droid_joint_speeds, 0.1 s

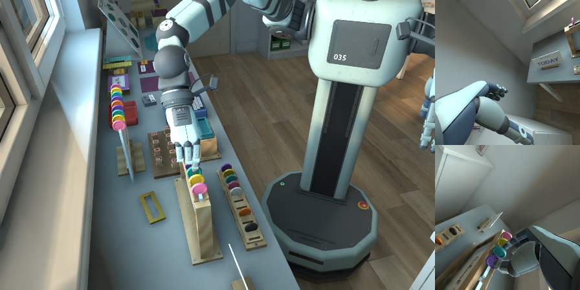R joints 129 11 -17 67 -43 -25 -22, 646 -257 955, 5 3 -100, 81 58 6, 14, tips 12 21 105, 13 58 106, 6 37 62, -8 34 55. L joints 152 20 46 98 52 -18 -15, 545 137 1072, 0 0 -100, -100 0 0, 81, tips 13 10 103, 18 -89 104, 3 -89 105, -11 -90 102. Torso joints 646. Base. Camera 1090 1 1395, -72 -33 -62, -39 92 -3

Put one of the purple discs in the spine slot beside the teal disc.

[0.00, 0.00, -0.01, 0.02, 0.00, 0.02, -0.01, 0.83, 0.000, 0.000, 0.000, 0.000, 0.000, 0.000, 0.000, 0.000, 0.000, 0.000, 0.000, 0.000, 0.00, 0.00, 0.00, 0.00, 0.00, 0.00, 0.00, 0.00, 0.000, 0.000, 0.000, 0.000, 0.000, 0.000, 0.000, 0.000, 0.000, 0.000, 0.000, 0.000, 0.000, 0.000, 0.000, 0.00]
